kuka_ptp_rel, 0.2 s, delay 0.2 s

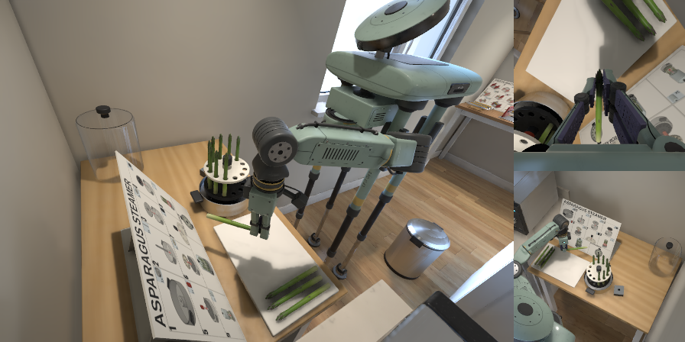R joints -74 114 85 86 -115 -99 32, 691 247 981, -5 -1 -100, 72 69 -5, 10. Torso joints 604. Base. Camera 925 543 1423, -45 -67 -59, -87 47 12

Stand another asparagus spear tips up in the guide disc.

PTP_REL {A1 -0.47, A2 -0.07, A3 -1.81, A4 -0.13, A5 -2.77, A6 -0.26, A7 -22.72}
GRIP(7.5)
